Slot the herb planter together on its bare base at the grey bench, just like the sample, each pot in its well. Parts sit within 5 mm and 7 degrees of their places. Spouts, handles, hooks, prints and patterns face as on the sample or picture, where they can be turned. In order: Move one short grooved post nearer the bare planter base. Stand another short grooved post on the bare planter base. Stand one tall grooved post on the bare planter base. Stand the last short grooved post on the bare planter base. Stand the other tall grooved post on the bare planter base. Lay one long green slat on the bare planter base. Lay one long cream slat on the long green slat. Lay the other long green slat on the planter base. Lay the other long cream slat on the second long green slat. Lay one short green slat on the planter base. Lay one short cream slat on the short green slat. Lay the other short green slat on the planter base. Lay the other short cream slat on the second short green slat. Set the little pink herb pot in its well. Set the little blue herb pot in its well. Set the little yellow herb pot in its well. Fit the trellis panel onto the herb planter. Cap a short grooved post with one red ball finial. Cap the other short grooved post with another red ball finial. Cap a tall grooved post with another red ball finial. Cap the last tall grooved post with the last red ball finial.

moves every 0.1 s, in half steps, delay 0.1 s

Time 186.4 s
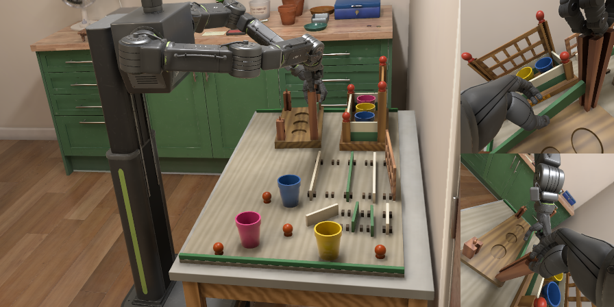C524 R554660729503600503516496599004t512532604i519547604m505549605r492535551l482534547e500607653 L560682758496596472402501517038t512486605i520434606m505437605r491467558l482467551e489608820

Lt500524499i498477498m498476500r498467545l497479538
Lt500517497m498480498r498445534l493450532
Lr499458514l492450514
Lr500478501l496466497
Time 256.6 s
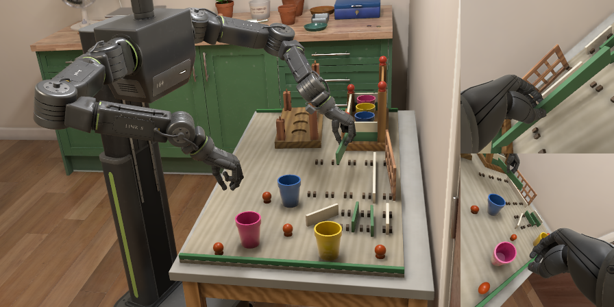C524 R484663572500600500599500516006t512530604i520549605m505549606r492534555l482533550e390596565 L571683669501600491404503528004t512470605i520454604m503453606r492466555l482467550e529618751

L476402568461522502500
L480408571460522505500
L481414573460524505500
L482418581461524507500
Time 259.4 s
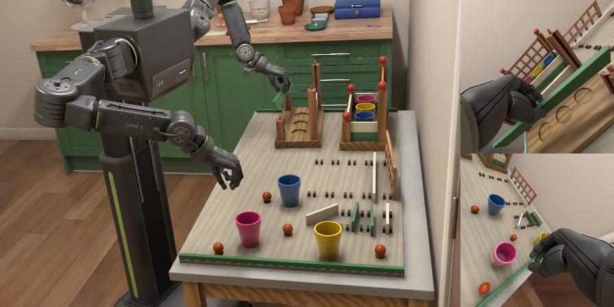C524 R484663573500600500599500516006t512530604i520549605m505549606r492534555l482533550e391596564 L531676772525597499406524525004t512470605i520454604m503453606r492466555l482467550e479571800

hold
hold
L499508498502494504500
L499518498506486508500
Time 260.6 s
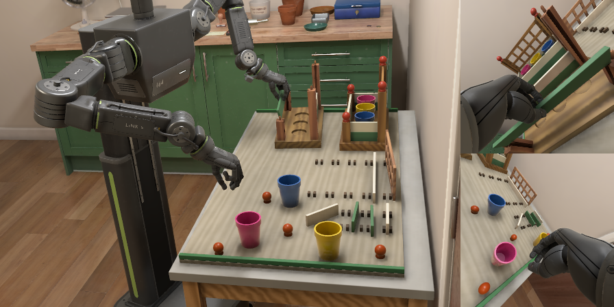C524 R484663573500600500599500516006t512530604i520549605m505549606r492534555l482533550e390596564 L531682772517598507402516514004t512470605i520454604m503453606r492466555l482467550e486575799

L498504501498500501500
L498504501496500502500
L496506502
L496506502
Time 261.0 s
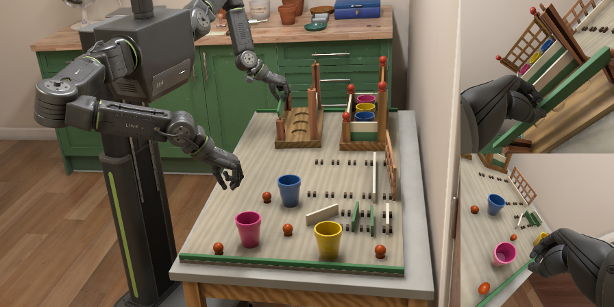C524 R484663572500600500599500516006t512530604i520549605m505549606r492534555l482533550e390596564 L531683772517598506402516514004t512470605i520454604m503453606r492466555l482467550e486576799

L498506501
L501504502
L501506502
L498508501
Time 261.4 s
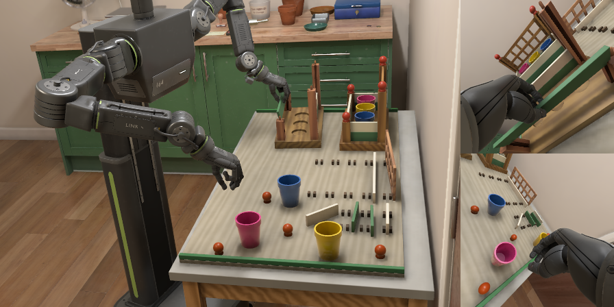C524 R484663572500600500599500516006t512530604i520549605m505549606r492534555l482533550e390596564 L531685772516598505402516514004t512470605i520454604m503453606r492466555l482467550e487577800

hold
hold
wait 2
L498520501
L498536501
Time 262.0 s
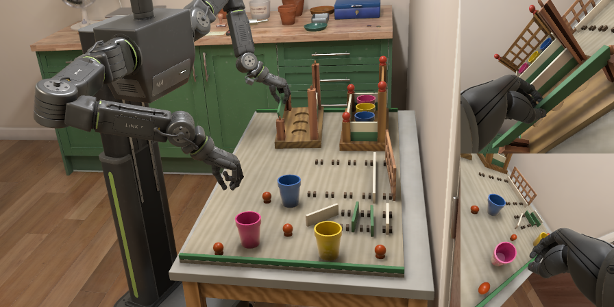C524 R484663572500600500599500516006t512530604i520549605m505549606r492534555l482533550e390596564 L531685772517598505402516514004t512470605i520454604m503453606r492466555l482467550e487578800

L496552502
L496556502497500499500
L495558503
L494554501
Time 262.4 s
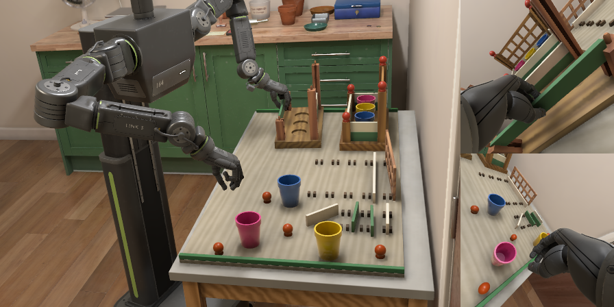C524 R484663572500600500599500516006t512530604i520549605m505549606r492534555l482533550e390596564 L531693772517598505402516514004t512469605i520453604m503452606r492466555l482467550e491584799

L494546501
L494536501
L494522501
hold
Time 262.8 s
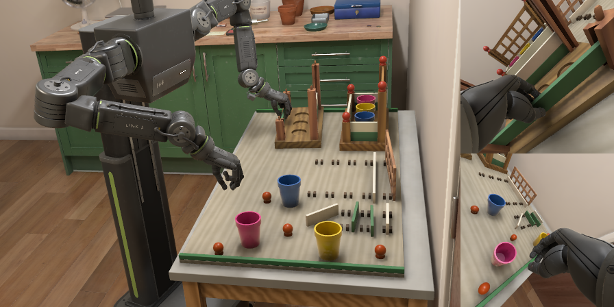C524 R484663572500600500599500516006t512530604i520549605m505549606r492534555l482533550e390596564 L531701773517598504402517514004t512468604i520452605m503451606r492466555l482467550e495592798

hold
hold
L494504501503500501500
L496508500505500502500
L496512500505500502500
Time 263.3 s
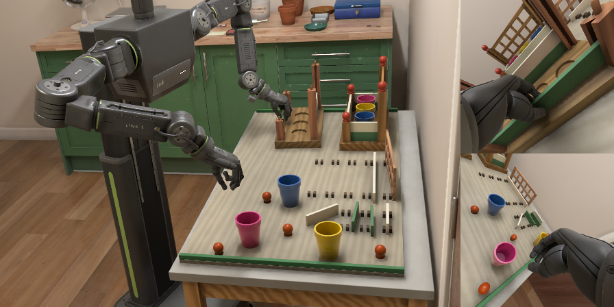C524 R484663572500600500599500516006t512530604i520549605m505549606r492534555l482533550e390596564 L531703772517598505402516514004t512468604i520452605m503451607r492466555l482467550e495593798

L496512500
L496510500
hold
hold
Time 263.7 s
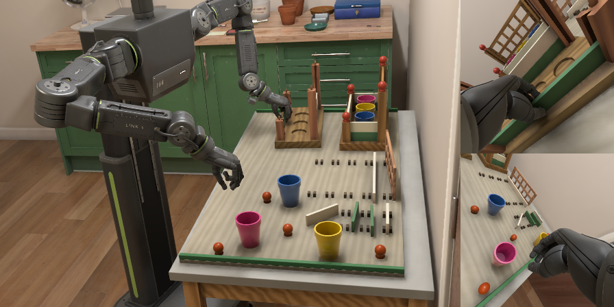C524 R484663572500600500599500516006t512530604i520549605m505549606r492534555l482533550e390596564 L532704772517598507402516514004t511468604i520452605m503451606r492466555l482467550e496595798

hold
Lt501496499i499504499m500504499
Lt501500500i500500501m500501500
L494502501t500501500i500499500m500499500
Lt500502500i500499499m500499499
Lt500503500i500498499m500498499
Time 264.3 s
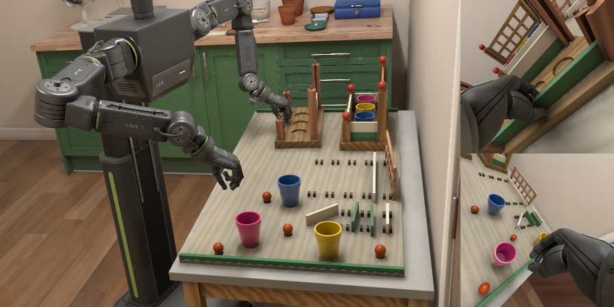C524 R484663572500600500599500516006t512530604i520549605m505549606r492534555l482533550e390596564 L531705772517598507402516514006t512468605i520450606m503450607r492466555l482467550e496595798

Lt500503500i500498499m500498499
Lt500505500i500496500m501497499
Lt501504500i500496500m502498499
Lm502499499
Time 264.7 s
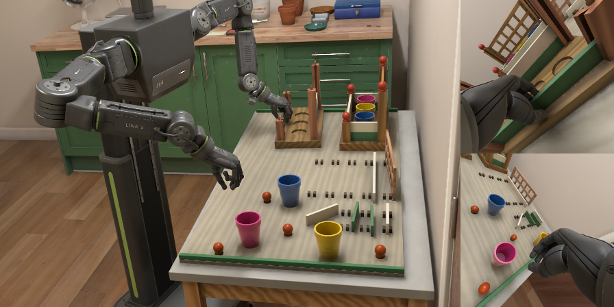C524 R484663573500600500599500516006t512530604i520549605m505549606r492534555l482533550e390596564 L531705772516598507402515514014t511473604i520446605m503446606r492466555l482467550e496595798

Li500500501
Li499502501m501501500
hold
hold
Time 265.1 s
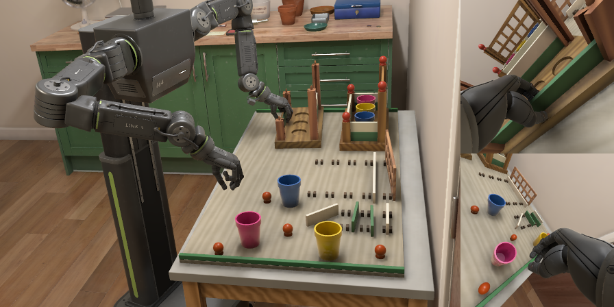C524 R484663572500600500599500516006t512530604i520549605m505549606r492534555l482533550e390596564 L531705772516598507402515514016t512474604i520446606m505446605r492466555l482467550e496595798

hold
L498476501t501497499i500503499m500501499
L500450500500504500500t501493498i500505499m500504499r500500499l500500499
L500420496499516503500t500498499i500502499m500502499r499500500l500499500e458422515
L502402490498528505500t500494498i500503499m500503499r500500499l500500499
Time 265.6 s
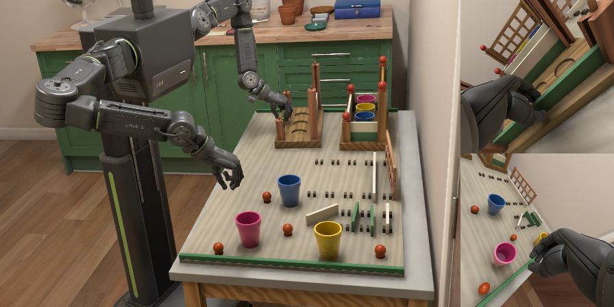C524 R484663573500600500599500516006t512530604i520549605m505549606r492534555l482533550e390596564 L531700772516598507402515515009t513470603i520449605m505448605r492466555l482467550e493588799

L504392485497538508500t500504502i500498501m500499501r500500501l500500501
L507390481497542508500t500504502
L510392473498544510500
L512394468498544510500
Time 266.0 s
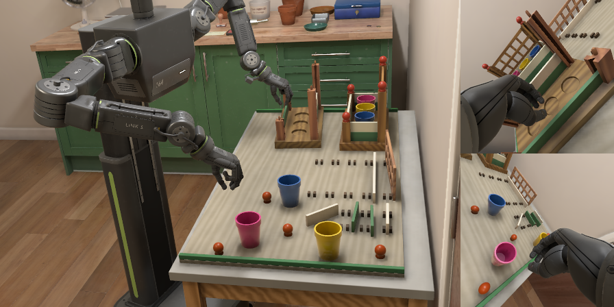C524 R484663573500600500599500516006t512530604i520549605m505549606r492534555l482533550e391596564 L532683770513599503407512534011t513472604i520448606m505448605r492466555l482467550e485575800

L515398460500546509500
L517402455500544509500
L519408445500544509500e445500510
L524414434500544509500e476512509
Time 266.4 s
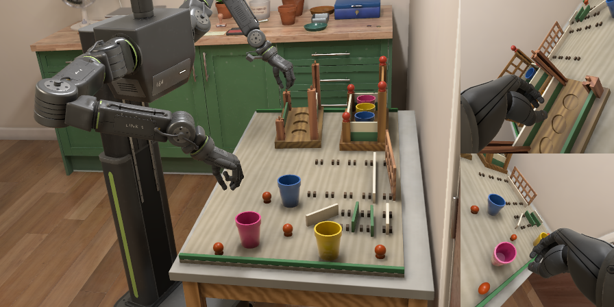C524 R484663572500600500599500516006t512530604i520549605m505549606r492534555l482533550e391596564 L534665763508600500419506558013t513474605i520448606m505448605r492466556l482467550e473565799

L530422418502544508500e512512503
L536434406502542508500e543512498
L539452394501532506500e573508486
L541470384500520504500e592508475
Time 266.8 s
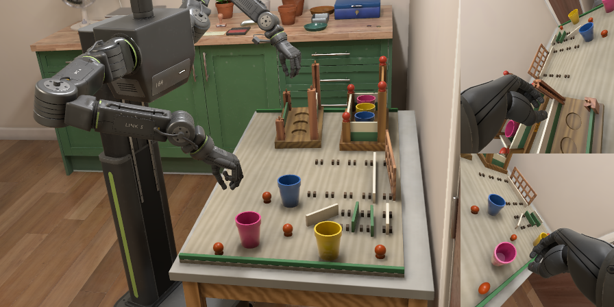C524 R484663572500600500599500516006t512530604i520549605m505549606r492534555l482533550e391596564 L539651750502600500437501577013t513474605i520448606m505448605r492466556l482467550e473566800

L542494381
L540516382498504501500
L538542387497502499500
L534562394
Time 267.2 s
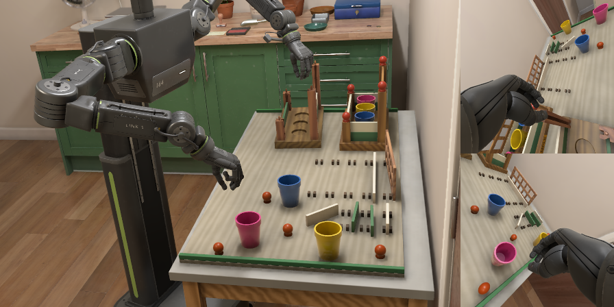C524 R484663572500600500599500516006t512530604i520549605m505549606r492534555l482533550e390596564 L547649729499600501444498583013t513474605i520448606m505448605r492466556l482467550e490568795

L538574405497492497500
L544578414496484495500e541756483
L554576418495474494500e525758453
L560570411495468494500
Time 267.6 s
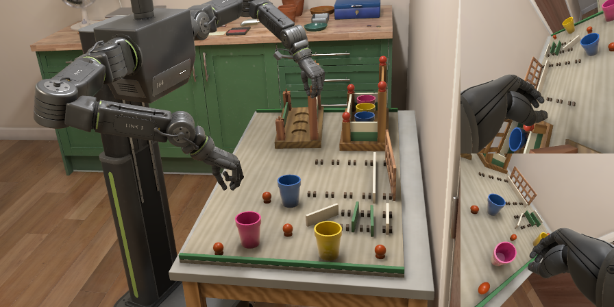C524 R484663572500600500599500516006t512530604i520549605m505549606r492534555l482533550e390596564 L555662710500600500441500580013t513474605i520448606m505448605r492466556l482467550e505610790

L561566403496466495500
L559564400496464495500
L559564400495464494500
L560564402497466493500
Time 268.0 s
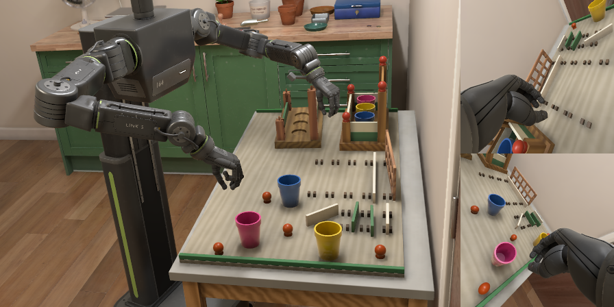C524 R484663572500600500599500516006t512530604i520549605m505549606r492534555l482533550e390596564 L567674693502600498425503566013t513474605i520448606m505448605r492466556l482467550e509637771

L559564404497466493500
L561564403497466493500
L561564403497464493500
L561564403498466490500
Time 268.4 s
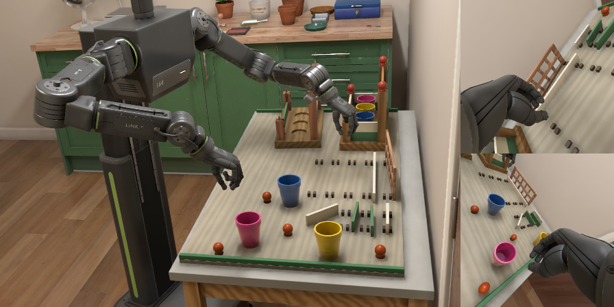C524 R484663572500600500599500516006t512530604i520549605m505549606r492534555l482533550e390596564 L578685677505600497413506548013t513474605i520448606m505448605r492466556l482467550e512648748

L559562404498466490500
L556560408498468492500
L547550421498472492500
L534536440499480494500
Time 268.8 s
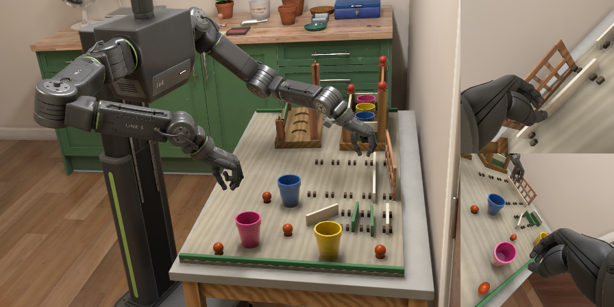C524 R484663572500600500599500516006t512530604i520549605m505549606r492534555l482533550e390596565 L589697660509600497405509529013t513474605i520448606m505448605r492466556l482467550e514649723

L519520465
L507508486500496496500
hold
L498498501
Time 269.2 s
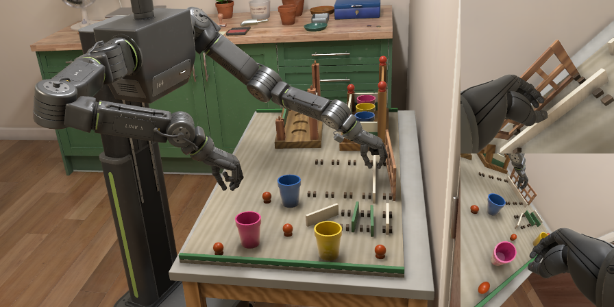C524 R483663572500600500599500516006t512530604i520549605m505549606r492534555l482533550e390596565 L593701654511599498403511522013t513474605i520448606m505448605r492466556l482467550e514647715

hold
L498500501
L498512501
L498524501
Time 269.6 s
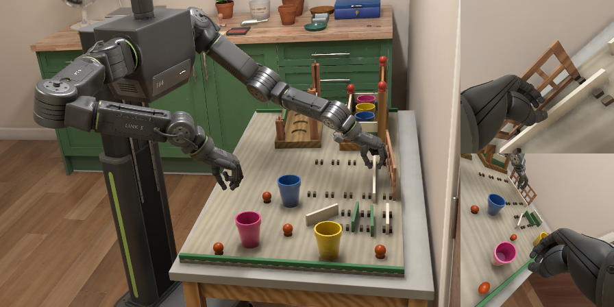C524 R484663572500600500599500516006t512530604i520549605m505549606r492534555l482533550e390596565 L593701654512599498403512522013t513474605i520448606m505448605r492466556l482467550e514647715

L498536501
L499538503
L499534503
L499526503
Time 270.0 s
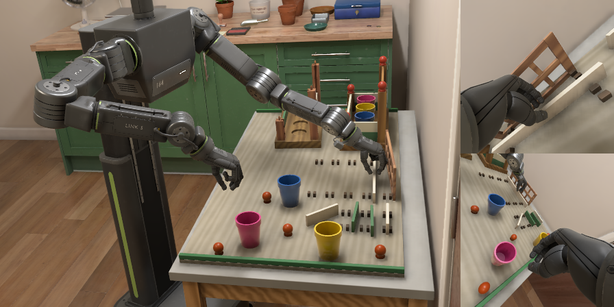C524 R484663572500600500599500516006t512530604i520549605m505549606r492534555l482533550e390596565 L593707654512599498403512522013t513474605i520448606m505448605r492466556l482467550e513647711

L499514503
L497506503
hold
hold
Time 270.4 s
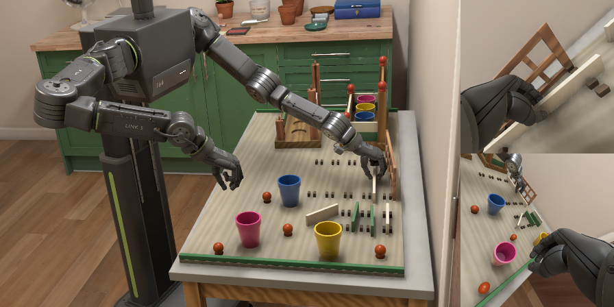C524 R484663572500600500599500516006t512530604i520549605m505549606r492534555l482533550e390596565 L593710654512599498403512522013t513474605i520448606m505448605r492466556l482467550e513647710

hold
Lt500496500i498505500m498506500
Li498509499
hold
Lt500498499m500503499
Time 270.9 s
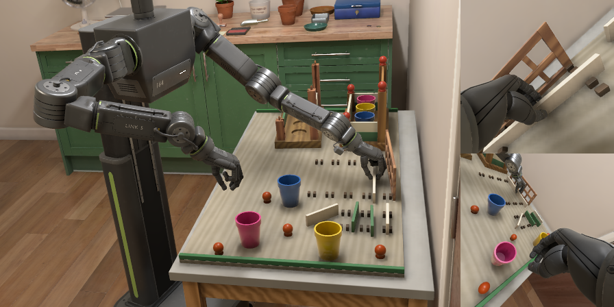C524 R484663572500600500599500516006t512530604i520549605m505549606r492534555l482533550e390596565 L593710654512599498403512522007t513471605i518452606m504452606r492466556l482467550e513647710

Lt500495499i499506497m500503499
Lt501493498i499506497m500504499
Lt501490497
Lt501487496i500507496m500503499
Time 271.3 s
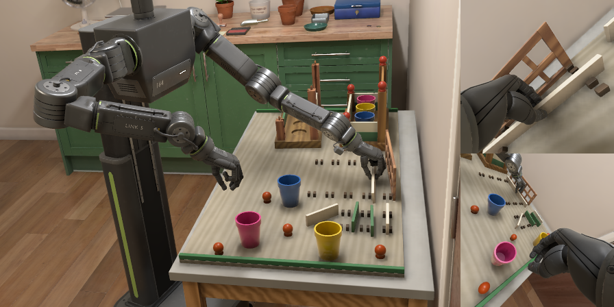C524 R484663572500600500599500516006t512530604i520549605m505549606r492534555l482533550e390596565 L593710654512599498403512522005t513472605i517455605m503455605r492466556l482467550e513647710

Lt501485495i500508496
Lt502484495i500509496m501502498
hold
hold
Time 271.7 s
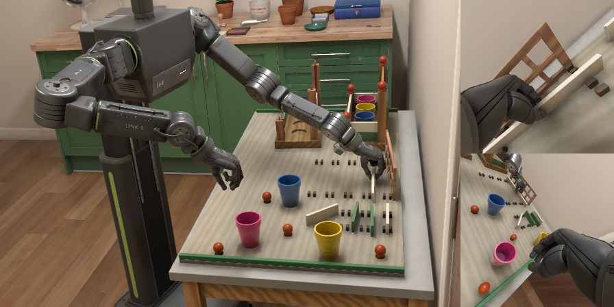C524 R484663572500600500599500516006t512530604i520549605m505549606r492534555l482533550e390596565 L593710654512599498403512522003t513471605i518455604m503454605r492466556l482467550e513647710

L499478503
L499460503
L499444503
L499442503
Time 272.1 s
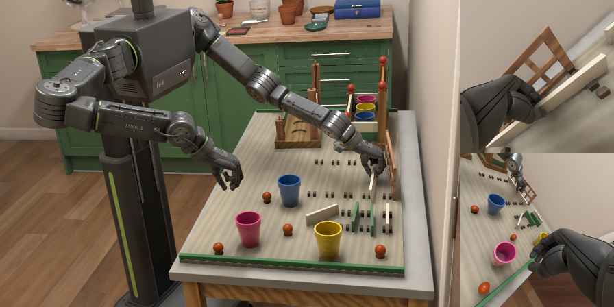C524 R484663572500600500599500516006t512530604i520549605m505549606r492534555l482533550e390596565 L593707654512599498403512522004t513470605i518455604m504453605r492466556l482467550e513647712

L498456501
hold
hold
L499498503
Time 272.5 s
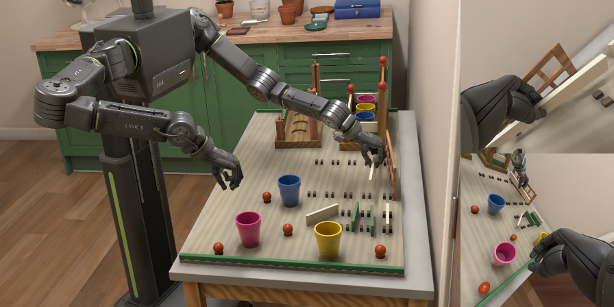C524 R483663572500600500599500516006t512530604i520549605m505549606r492534555l482533550e390596565 L593699654512599498403512522004t513470605i518455604m504453605r492466556l482467550e513647715

hold
L496496506
L486480513499502498500e502506528
L471460522499504498500
L454434539497508497500
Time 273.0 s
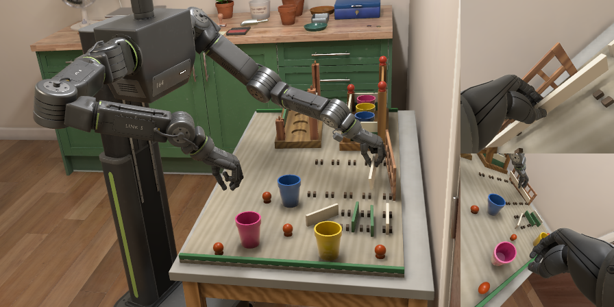C524 R484663572500600500599500516006t512530604i520549605m505549606r492534555l482533550e390596565 L592698654512599498403513522004t513470605i518455604m504453605r492466556l482467550e513648717

L442416551494512496500
L435406563492516493500
L433402571491522491500
L436404576490526492500
